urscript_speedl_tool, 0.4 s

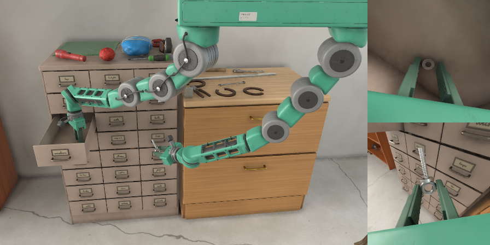R -123 806 1283, -69 29 67, 59 -32 75, 30. L -505 770 1306, 0 100 0, -61 0 79, 33. Base. Camera 1416, 1 45 89, 100 -1 0

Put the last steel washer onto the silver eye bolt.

speedl(in_tool([0.000, 0.000, 0.000, 0.00, 0.00, 0.00]), a=5) # right
rq_move(207) # right
speedl(in_tool([0.001, -0.001, 0.004, 0.00, 0.00, 0.00]), a=5) # left
rq_move(213) # left
set_base([0.000, 0.000, 0.000])
